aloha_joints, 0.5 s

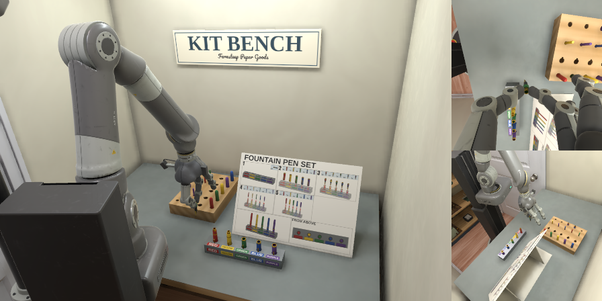R joints -9 9 -32 137 1 36 -23, 405 -134 166, 8 -2 -100, 95 -30 8, 5, tips 0 -16 175, 30 95 176, 0 12 177, -30 95 176. Torso joints 798. Base. Camera -603 -365 875, 89 10 -45, 8 -100 -6
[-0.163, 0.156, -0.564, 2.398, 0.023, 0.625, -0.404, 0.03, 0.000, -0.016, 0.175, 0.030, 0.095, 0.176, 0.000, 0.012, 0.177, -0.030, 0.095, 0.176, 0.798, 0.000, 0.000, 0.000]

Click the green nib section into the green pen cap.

[0.174, 0.151, -0.576, 2.376, 0.054, 0.710, -1.330, 0.00, 0.000, -0.008, 0.172, 0.030, 0.095, 0.176, 0.000, 0.000, 0.172, -0.030, 0.095, 0.176, 0.798, 0.000, 0.000, 0.000]
